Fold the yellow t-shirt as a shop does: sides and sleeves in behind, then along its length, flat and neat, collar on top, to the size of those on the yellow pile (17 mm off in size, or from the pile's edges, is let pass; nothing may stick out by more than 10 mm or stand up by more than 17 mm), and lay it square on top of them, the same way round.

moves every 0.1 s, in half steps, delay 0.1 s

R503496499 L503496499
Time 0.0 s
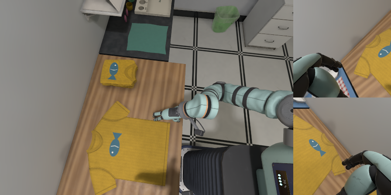C569 R521660286500600500401500510081t513490603i518589604m503590605e586665320 L501644213500600500599500490081t513510603i518411604m503410605e534638148

B500500497
B502500488
B504499475
B505499463
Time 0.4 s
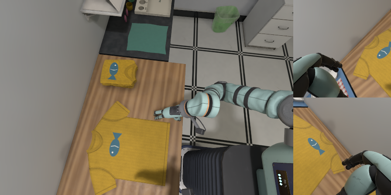C569 R523660289500600500401500514081t513490603i518589604m503590605e589665321 L500644218500600500599500486081t513510603i518411604m503410605e530638151

B506498452
B508498443
R503498499 B509498436
B509497430
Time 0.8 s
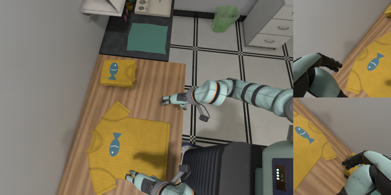C569 R533660306500600500405500531081t513490603i518589604m503590605e604665326 L498644239500600500595500470081t513510603i518411604m503410605e517638168

B510497426
B510497424
B510497425
B510497428
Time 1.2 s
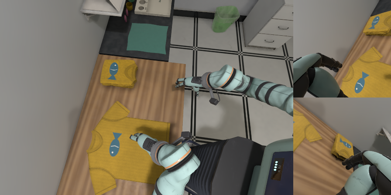C569 R549660322500600500413500549081t513490603i518589604m503590605e619665328 L501644264500600500587500451081t513510603i518411604m503410605e507638187

B509498433
B508498440
B507498449
B506498459
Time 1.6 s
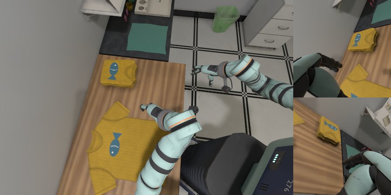C569 R567660335500600500424500565081t513490603i518589604m503590605e638665327 L508644288500600500576500435081t513510603i518411604m503410605e499638212

B504499470
L500498496 B502500482
hold
hold
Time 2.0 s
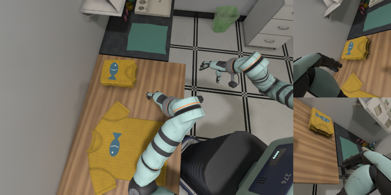C569 R575661340500600500430500571081t513490603i518589604m503590605e647665325 L513644297500600500570500429081t513510603i518411604m503410605e497638224

L500496496
hold
hold
hold
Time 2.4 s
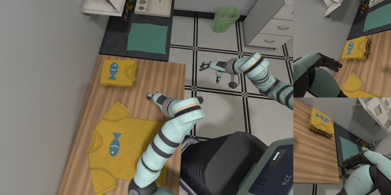C569 R574660339500600500430500571081t513490603i518589604m503590605e646665325 L513644296500600500571500429081t513510603i518411604m503410605e497638224

R501502498e507494511 L501502498e490490496
R502512497e521486530 L502512497e473474490
R501522498e527488540 L500524496e465472488
R498534499e525494542 L498534499e466482490
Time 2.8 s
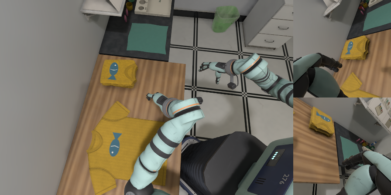C569 R575663339500600500430500571081t513490603i518589604m503590605e649664328 L513647296500600500571500429081t513510603i518411604m503410605e494636223

R498544499e525500539 L498544499e471492493
R501552498498500499500e525506532 L499552497e475502494
R501546498e518510528 L501546498e481508497
R502538497e510512525 L501538498499500497500e483510501
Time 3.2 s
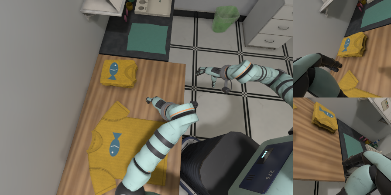C569 R574674340501600500430501571081t513490603i518589604m503590605e655664336 L512658297500600500571500429081t513510603i518411604m503410605e488634221

R502534497e508514524 L500536496e483512504
R501536498e507514523 L502536497e485516505
R501534498e504514524 L501534498e487516506
R501538498e504514524 L498538499e487518506
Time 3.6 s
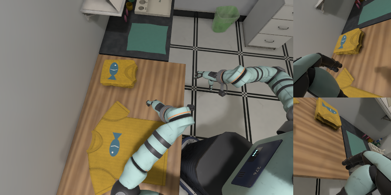C569 R574684340501600500430501571081t513490603i518589604m503590605e657668342 L512668297501600499571499429081t513510603i518411604m503410605e483637222

R499540497e502514523 L501538498e486518508
R499536497e501514522 L502536497e486516508
R501536498e501514522 L502536497e486516508
R501538498e498526518 L499538497e487516509
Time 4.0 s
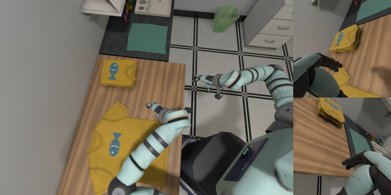C569 R574693339501600499430501571081t513490603i518589604m503590605e658670346 L513676297501600499571499429081t513510603i518411604m503410605e481640223

R499538497e487570501 L499536497e487516509
R498544499498500499500e482592491 L502534497e487510509
R499548502498500496500e487574499 L502528497e489504510
R500538500498500496500e488544511 L502518497e492498509
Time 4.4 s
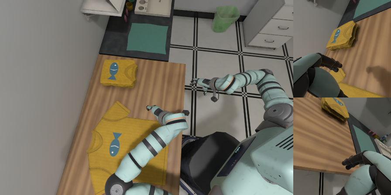C569 R574704340502600498430503571081t513490603i518589604m503590605e656686347 L512686297501600499571499429081t513510603i518411604m503410605e477643225

R501518498e492520509 L502504497502500501500e497488505
L502496497e500486500
hold
hold
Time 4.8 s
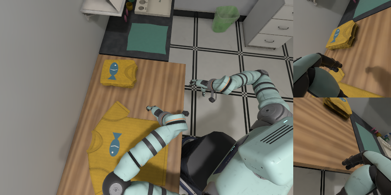C569 R574706340502600498430503571081t513490603i518589604m503590605e655688349 L513686296500600500571500429081t513510603i518411604m503410605e477640226

hold
R496500500 L498500499m500501500
R488496497500496500500t500506501i500494501m500494500 L493500496500502500500t500494501i500506501m500506500
R479492492500492500500t500511501i500489501m500488500 L489500491500504500500t500489501i500511501m500512500
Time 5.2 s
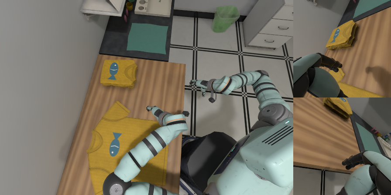C569 R573706340503600498429503570081t513491604i518588605m503589605e654688349 L512686296500600500570500429081t513509604i518412605m503412605e477640225

R470492488500488500500t500511501i500488501m500488500 L482498487500504500500t500488501i500512501m500512500
R461490487501486503500t500512500i500489500m500488500 L476498485499506502500t500488500i500511500m500512500
R453488485501482503500t500504500i500498500m500499500 L472500485500506500500t500496500i500502500m500501500
R448486481502480501500t501518500i500489500m500494500 L470498484500508500500t501482500i500511500m500506500
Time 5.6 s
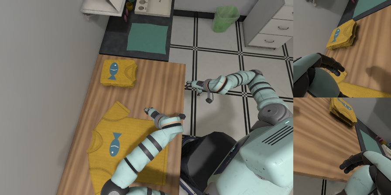C569 R566705338502600498423503563059t513503605i518575606m503575605e648689350 L508686294500600500568500426059t513496605i518425606m504425605e475642221

R441484477502476501500t500503500i500497500m500496500e436516500 L466498479500510500500t500497500i500503500m500504500
R439484473501474503500t500511500i500494500e433520493 L461498475500510500500t500490500i500506500
R438484468501470503500t499496500i500501500 L457500475500510500500t499504500i500499500
R440486464501468503500m500499500 L455498474502512501500
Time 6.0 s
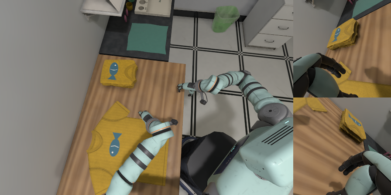C569 R551702332501600499411502545045t513513605i518569606m504571605e631692350 L498687289500600500561499421045t513488605i518431606m504429605e473645207

R445490463501468503500 L454498471500512500500
R452492460501468503500 L454498471500512500500
R455492455501468503500e448516481 L453498473500512500500
R457492452499468502500e449516480 L456498472500512500500
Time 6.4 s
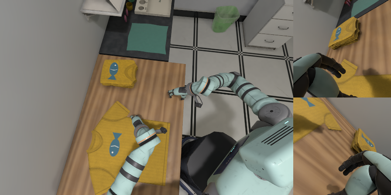C569 R539700324500600500402500522050t512508605i518570606m504571605e619693348 L488687283500600500554500416050t512492605i518430606m504429605e473646194

R460494447499468502500e452510479 L457500471500512500500
R463494446499468502500e452506479 L454500471499512502500
R464496444500468500500e451506476 L454500471499512502500
R466496441500468500500 L457502471500512500500
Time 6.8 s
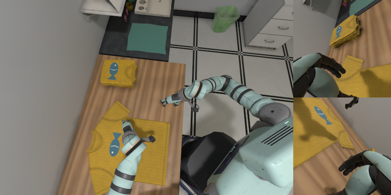C569 R530700312501600500400501497050t512508605i518570606m504571605e607695343 L477687277500600499545499411050t512492605i518430606m504429605e475645183

R470494439499468502500 L458504469500514500500
R473496438499468502500 L458506469500514500500
R477496438499468502500 L458506469502512501500
R483496437499468502500e462506471 L458508469502512501500
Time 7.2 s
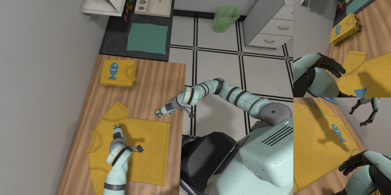C569 R523699298500600500404500472050t512508605i518570606m504571605e598694339 L467689271500600500536500407050t512492605i518430606m504429605e478644175

R489496439499468502500e463506469 L458508469499514502500
R494498439500468500500e469504471 L460508470499514502500
R496498439500468500500e469502471 L462510471500512500500
R497500437499468502500 L460510470500512500500
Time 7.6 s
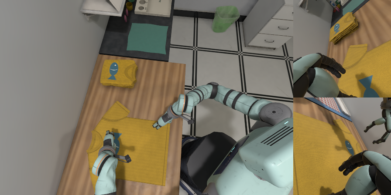C569 R520699286500600500412500452050t512508605i518570606m504571605e592695334 L459691265500600500528500404050t512492605i518430606m504429605e480643171

R497502437499468502500 L460512470500514500500
R496504439500468500500e472492477 L459512472499514502500
R497506437500468500500e471478489 L459512472499514502500
R499506438497468501500e472468496 L460514470500516500500
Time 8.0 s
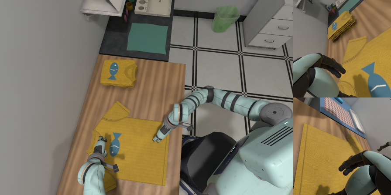C569 R519701272500600501427500432050t512508605i518570606m504571605e585694328 L449694258500600500518500402050t512492605i518430606m504429605e481644168

R499508438497468501500e470464495 L460518470500516500500
R497510437500468500500e467464489 L459520472499514502500
R498510435500468500500e466472479 L460522473499514502500
R498512435499470502500e469488466 L464522475499514502500
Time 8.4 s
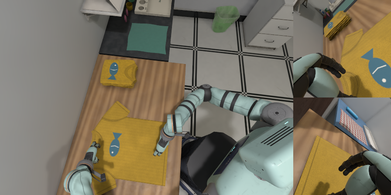C569 R518703258500600501446501416050t512508605i518570606m504571605e578686327 L439699252500600500506500400050t512492605i518430606m504429605e480648169

R500514441499472502500e475502458 L470522476499514502500
R501512446500472500500 L474522481500512500500
R506514449498474499500 L479524484500510500500
R508518453497478501500 L484524488499510502500
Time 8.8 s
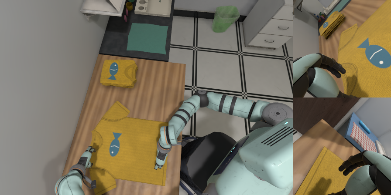C569 R517707245500600501466501406050t512508605i518570606m504571605e572685318 L432705247501600500496500400050t512492605i518430606m504429605e479653171

R510518459499480502500e489502472 L488522490499508502500
R511518464500482500500e486488481 L489522491499508502500
R510516469500486500500e486482489 L493520493499506502500
R507512474499488502500e486482491 L494518494500504500500
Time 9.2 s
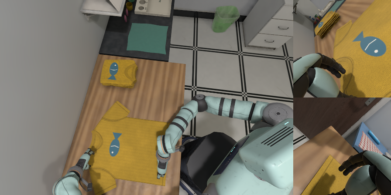C569 R519711236501600500480500402050t512508605i518570606m504571605e569684312 L428711245500600500489500401050t512492605i518430606m504429605e478657174

R506508480499490502500e489486491 L496512495500504500500
R507506485500492500500e492490490 L499508497
R505502492e496496495
hold
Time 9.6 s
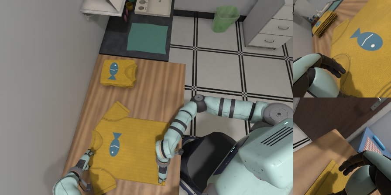C569 R519714232500600500487500401050t512508605i518570606m504571605e566681310 L427714244500600500487500401050t512492605i518430606m504429605e477660176

L503496499
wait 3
R504496500 L504494500
L506492502
R504496500
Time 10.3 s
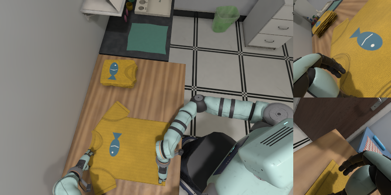C569 R519714232500600500487500401050t512508605i518570606m504571605e566681310 L427714244500600500487500401050t512492605i518430606m504429605e477660176

hold
hold
R503504499 L504504498
R503512499e499498502 L504512498
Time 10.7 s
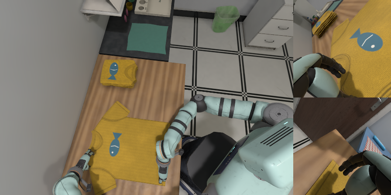C569 R520714232500600500487500401050t512508605i518570606m504571605e566681310 L427715244500600500487500401050t512492605i518430606m504429605e477660175

R503516499e500494504 L503514499
R504516500e501496503 L503516499
R504516500e500496500 L503514499
R504514498e499496502 L506512499
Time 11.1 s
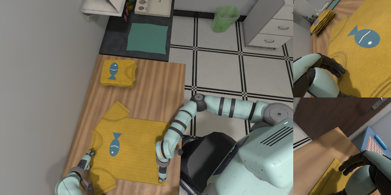C569 R520719232500600500487500401050t512508605i518570606m504571605e566680311 L427719244500600500487500401050t512492605i518430606m504429605e478662176

R504512498e497494501 L504510500500502500500
R503510499e497496501 L503508499
R502506501 L503506499
R504506500 L504506500
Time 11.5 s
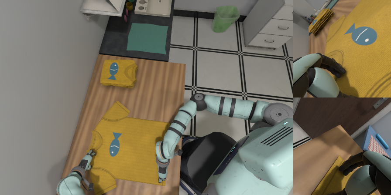C569 R520721231500600500487500401050t512508605i518570606m504571605e566679312 L427722244500600500486500401050t512492605i518430606m504429605e478664177

R504504500 L503502499
R503502499 L503500499t500498500i500501500m500501500
Rt501505500i500497500m500498500 Lt501494499i500504499m500503499
Rt501510499i500494499m500496499 Lt501489499i500507499m500504499
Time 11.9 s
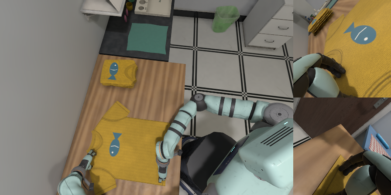C569 R520722231500600500487500401050t512508605i518570606m503571605e566680312 L428722244500600500486500401049t512491605i518430606m504429605e478664177

Rt501512499i500492499m500496499 Lt501491499m500504500
Ri500493499m500495500 L503498499i500505500m500504500
Ri500495500m500495500 Lt500498500m500504500
Rt500502500m500495500
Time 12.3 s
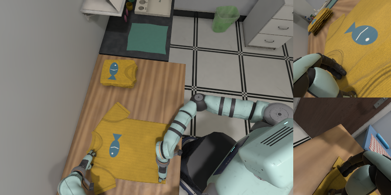C569 R520722231500600500487500401033t513518604i518562605m503565605e566680312 L428722244500600500486500401034t514483604i518436605m504435605e478664177

Rt501510498i500492499m500493499 Lt500491499i500508499m500506500
Rt502524492i500483495m500489497 Lt501477493i499517496m500510498
Rt504537483i499475491m500485496 Lt503464484i499526491m500515496
Rt504531484i499478491m500486496 Lt504467483i499524490m500515495
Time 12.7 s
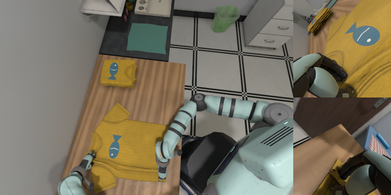C569 R520723231500600500487500401009t514532601i518551602m503556603e566680312 L428723244500600500486500401012t514470601i517447603m504442604e478665177

Rt503521488i499483493m500490497 Lt503477488i500518493m500512497
Rt504521489i500480492m501493499 Lt503478488i499519492m500509498
Rt504521488i499479491m501493498 Lt502476487i497520492m500509498
Rt504521488m501491498 Lt503475485i500523490m501510497
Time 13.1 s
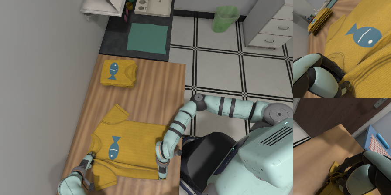C569 R520722231500600500487500401000t513540599i521547603m504548602e566680312 L428723244500600500486500401000t514463600i515450603m503451603e478664177

Rt504523486i496479489m500490496 Lt504474484i501523489m501510496
Ri497478488m500489496 Lt504472483i501525488m501512496
Rt505524485i497477488 Lt503471482i499525487m500512495
Rm501488496 Lt503471482
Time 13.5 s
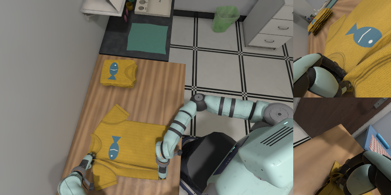C569 R520722231500600500487500401000t512540600i519548604m503547603e566680312 L428722244500600500486500401000t515464601i517451605m503453604e478664177

Rt506525484i498476487m501488495 Lt503470481i499526486m501512494
Lm502512494
Rt506526483i497475487m501487494
Ri498475486 Li499527486
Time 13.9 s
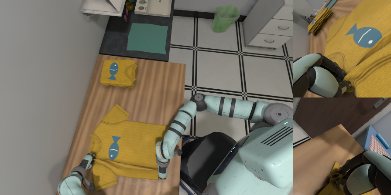C569 R520722231500600500487500401000t512540600i518547604m503547604e566680312 L428722244500600500486500401000t515464602i517451605m506453604e478664177

Rt506527483 Lt503469480m498512493
Rt505528482i497475486m500487493
Li499527485m499513493
Lt504468480
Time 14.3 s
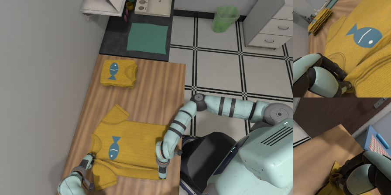C569 R520722231500600500487500401000t512540601i518547605m501545604e566680312 L428722244500600500486500401000t515465602i517452605m502454604e478664177

Ri497474485
Rt506528481 Lt504467479
hold
R502496501 L503496499
R502490501 L503490499
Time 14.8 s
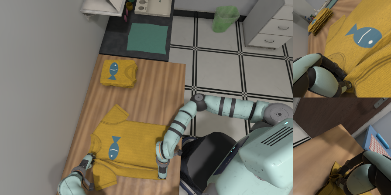C569 R520722231500600500487500401000t512540601i519547605m501545604e566680312 L428722244500600500486500401000t515464602i517451605m505454605e478664177

R503484499 L502484501m499514493
R503478499 L500476500
R504472500 L501470498
R504468500 L503466499i498528484
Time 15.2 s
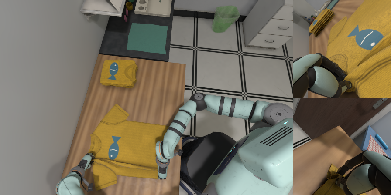C569 R520718231500600500487500401000t512540601i519547605m501545604e565677312 L427718244500600500486500401000t516464603i517452605m507454605e477662176

R503464499 L502462501
R503460499 L502460501
R504456500 L504456500
R504452500 L504450500
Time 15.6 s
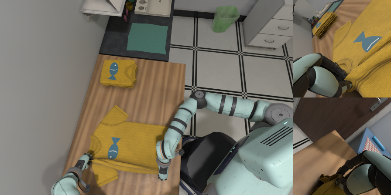C569 R520710232500600500487500401000t512540601i519547605m501545604e564672313 L427710244500600500486500401000t516465603i518452606m508454605e477659175

R506446499 L506446499
R507444500 L507442500
R509440501 L509440501
R509440501 L509440501
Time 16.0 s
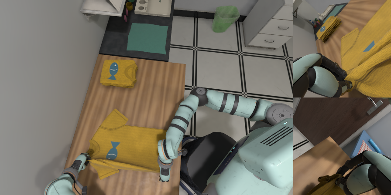C569 R521700231500600500487500401000t512540601i519547605m501545604e563666314 L428700244500600500486500401000t516465603i518452606m508454605e478655174

R509440501 L509440501
R512440500 L510438499
R512440500 L512438500
R512442500 L512438500
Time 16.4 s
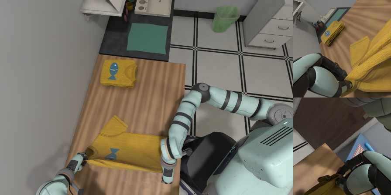C569 R522687232500600500487500401000t512540601i519547605m501545604e562658315 L429687244500600500486500401000t516465603i518452606m508454605e478649174

R510442499 L510440499
R510442499 L510442499499500502500e502476504
R511440502 L512440500501500503500
R512440500 L512440500501500503500
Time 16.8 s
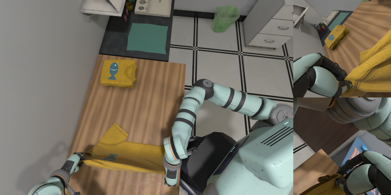C569 R524674232500600500487500401000t512540601i519547605m501545604e561649315 L431675244499600500486500401000t516465603i518452606m508454605e478644174

R513442499 L512442500501500503500
R512442500 L512440500500500504500
R512442500 L514440500
R513440501 L514440500501500503500
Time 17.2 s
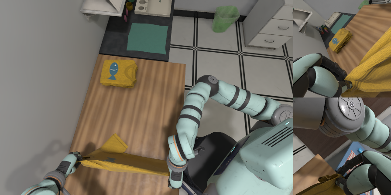C569 R526662232500600500487500401000t512540601i519547605m501545604e562640315 L433662244497600500486499401000t516465603i518452606m508454605e479640174

R514442500 L514442500502500504500
R513446499 L513444499
R512452500 L513448499501500503500
R512454500 L512454500
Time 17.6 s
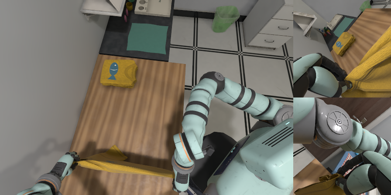C569 R528650231500600500487500401000t512540601i519547605m501545604e563632314 L435650244495600501486500401000t516465603i518452606m508454605e479636175

R512458500 L512458500499500502500
R510464499 L512462500
R510468499 L510468499501500503500
R510472499 L509472501
